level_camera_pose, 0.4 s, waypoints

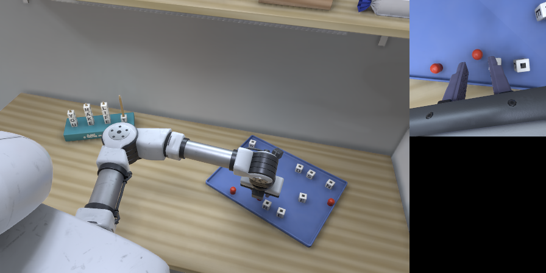R 185 799 618, 15 91 38, 93 1 -37, 32. Base. Camera 867, 1 68 73, 100 -2 0
R546700405515591538593501463032 B500500500

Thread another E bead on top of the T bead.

R561705393517591537590501457032
